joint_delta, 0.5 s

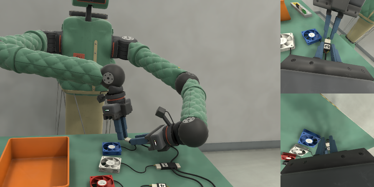R joints 92 16 -92 83 -93 72 -161, 878 140 32, 19 23 -96, -76 65 1, 14. L joints 80 30 -78 53 141 -106 81, 916 184 35, -59 -68 -44, -76 65 1, 23. Torso joints 532. Camera 1680 14 442, -93 20 -30, 18 98 10

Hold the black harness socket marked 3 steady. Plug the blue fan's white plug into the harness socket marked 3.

R499494501490500500498500 L500504497514504509505477
